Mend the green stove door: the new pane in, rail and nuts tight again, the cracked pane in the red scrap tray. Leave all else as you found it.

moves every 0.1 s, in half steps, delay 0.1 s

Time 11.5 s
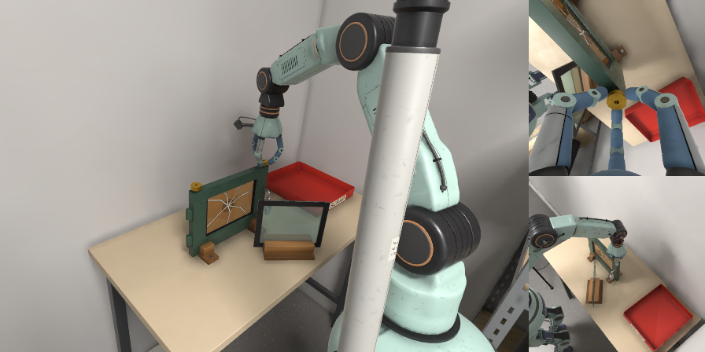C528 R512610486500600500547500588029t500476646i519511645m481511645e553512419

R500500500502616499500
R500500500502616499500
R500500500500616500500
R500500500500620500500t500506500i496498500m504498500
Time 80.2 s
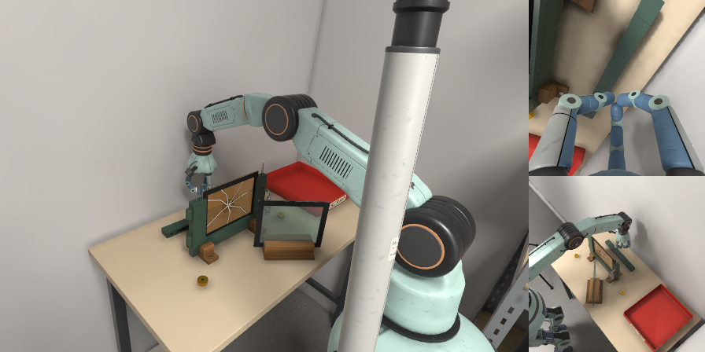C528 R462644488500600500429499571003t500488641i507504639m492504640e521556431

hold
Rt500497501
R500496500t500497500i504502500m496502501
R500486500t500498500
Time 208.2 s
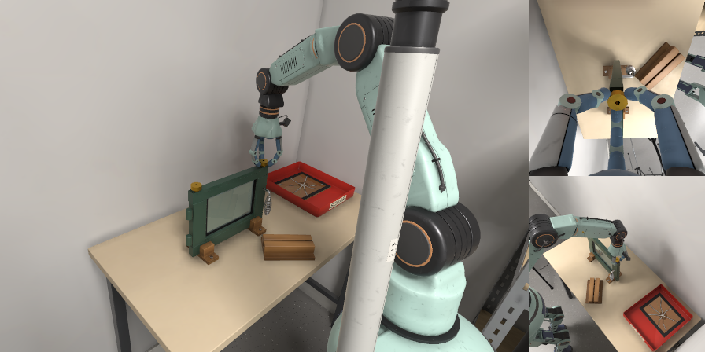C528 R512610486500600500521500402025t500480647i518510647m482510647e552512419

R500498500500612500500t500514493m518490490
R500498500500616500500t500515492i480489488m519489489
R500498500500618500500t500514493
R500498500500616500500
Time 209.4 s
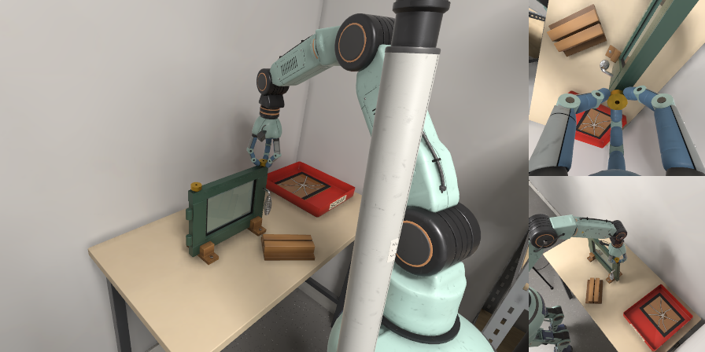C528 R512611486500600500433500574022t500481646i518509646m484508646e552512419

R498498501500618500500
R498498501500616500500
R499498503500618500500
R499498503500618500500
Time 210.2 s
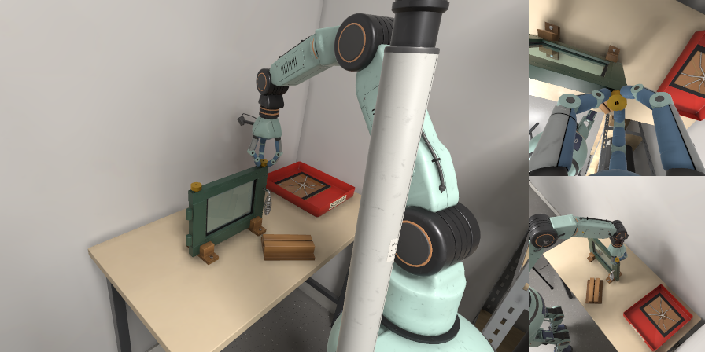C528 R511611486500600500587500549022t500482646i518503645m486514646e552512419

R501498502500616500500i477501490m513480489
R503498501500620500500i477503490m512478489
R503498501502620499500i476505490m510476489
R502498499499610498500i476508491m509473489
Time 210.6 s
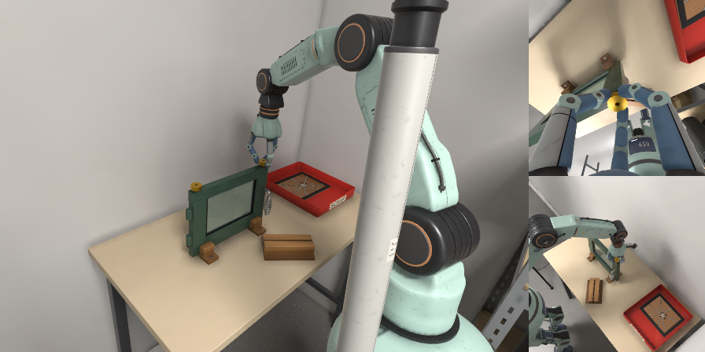C528 R512611487500600500593500463021t500482646i517499644m489518645e552512419

R497498495500568500500t501514493i480509492m507470488
R494498494500526500500t501515493i482507494
Rt501515492i483509494
hold
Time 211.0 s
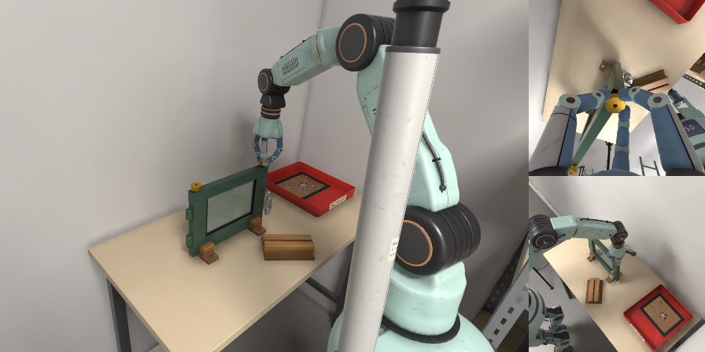C528 R513611487500600500570500429020t500481646i513503644m491519645e553512419

Rt501512494i488503495m506477492
Rt500504498i496501499m503494498
Rt500499500i501500500m499501500
Rt500497500i502502500m496501500
Rt500495500i502503500m493501501
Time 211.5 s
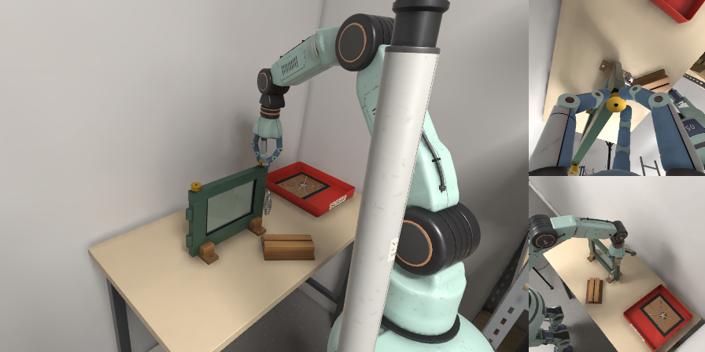C528 R512610487500600500570500429024t500480646i517502644m492522644e553512419

Rt500492500i507508501m488499501
Rt500494501i508510502m488495502
Ri508510502m491494502
R500498500t500494500i507509501m491497501
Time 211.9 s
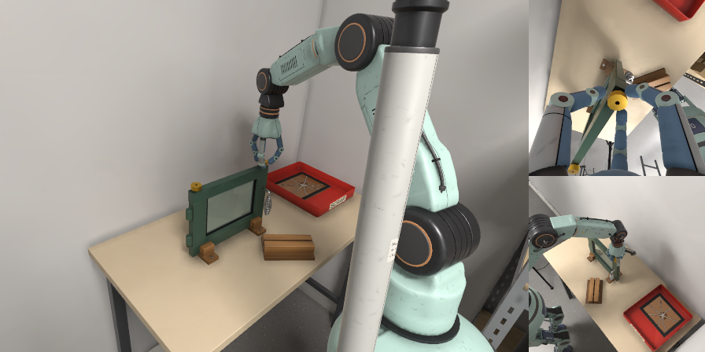C528 R512610486500600500570500429038t500473646i524510646m479519646e552512419

R500486500t500483500i514511500m483505500
R500470500t500483500
R503446494
R511428483
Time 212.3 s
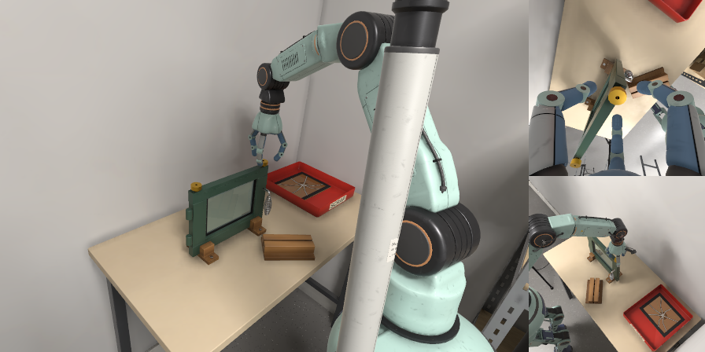C528 R512606486500600500570500429069t500457647i537521646m464521647e553511418

R525426459m498501500
R537432436
R543438428
R538448433499498498500
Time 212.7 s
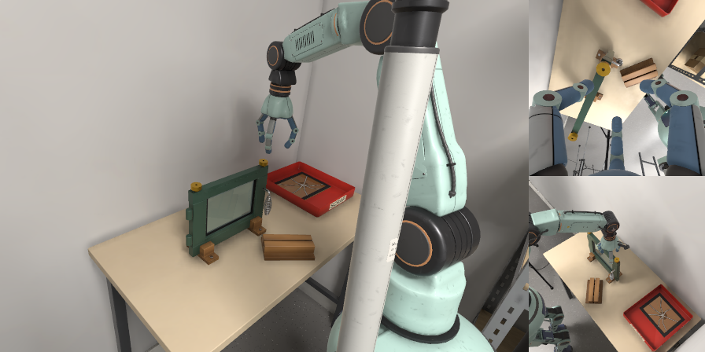C528 R518590476500600500570501429074t500454647i539523646m461522647e560502407

R528464452
R517478472
R508490489
R503498496
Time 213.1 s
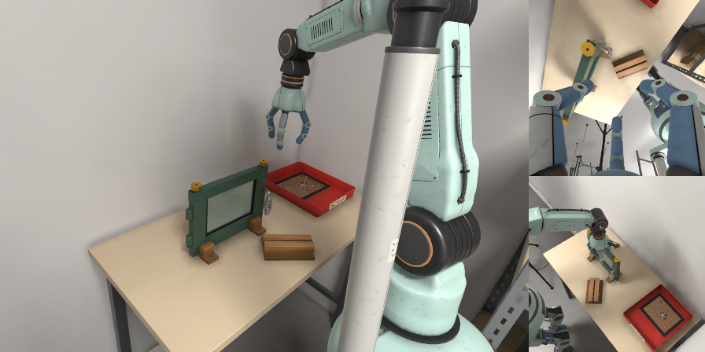C528 R524583466500600500571500429074t500454647i539523646m461523647e567496396

hold
hold
hold
hold
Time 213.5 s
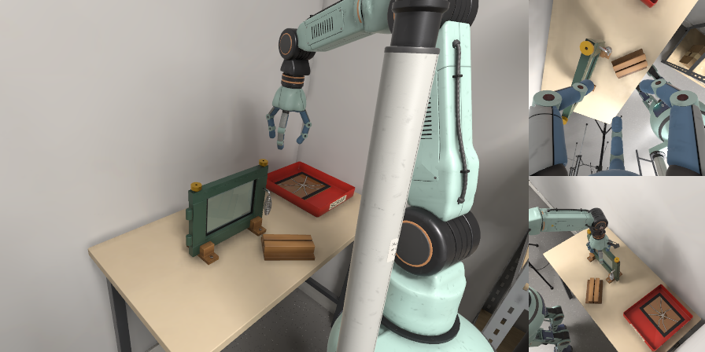C528 R524583466500600500571500429074t500454647i539523646m461523647e567496396

hold
hold
hold
hold
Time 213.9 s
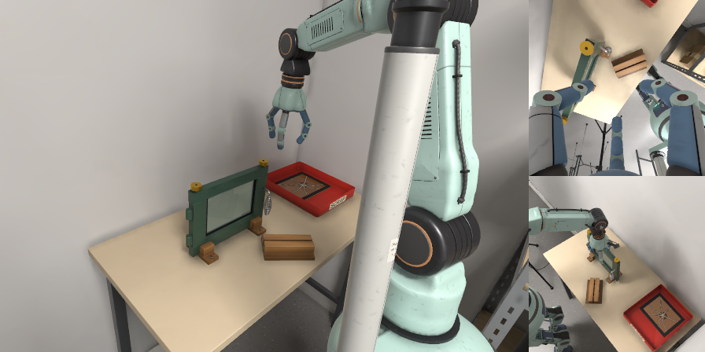C528 R524583466500600500571500429074t500454647i539523646m461523647e567496396

done
